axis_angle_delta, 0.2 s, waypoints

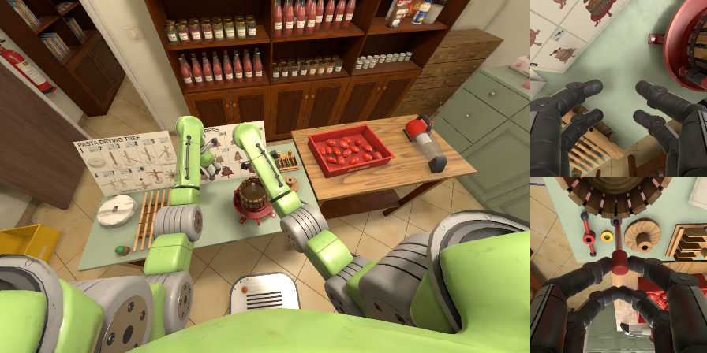R 516 -86 249, 4 -39 -92, 100 9 0, 11, tips 18 -12 146, 18 15 147, -18 4 146, -18 -5 145. L 581 199 209, 0 0 -100, -63 -78 0, 34, tips 19 25 146, 18 -25 147, -18 -25 146, -18 25 146. Base. Head -5 56. Camera 105 -5 857, 55 -5 -83, -10 -100 0

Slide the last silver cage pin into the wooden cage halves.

right position: -0.3 -0.3 -0.3; rotation: 1.00 0.02 0.00 0.5; gripper: 0.0; thumb: 0.0 2.0 -1.0; index: 0.0 -2.9 -1.5; middle: 0.0 -2.6 -1.6; ring: 0.0 2.6 -1.5
left position: 0.0 0.0 0.0; rotation: 0.74 -0.68 0.00 0.1; thumb: 0.0 0.0 0.0; index: 0.0 0.0 0.0; middle: 0.0 0.0 0.0; ring: 0.0 0.0 0.0
base: 0.0 0.0 0.0
head: 0.2 0.0
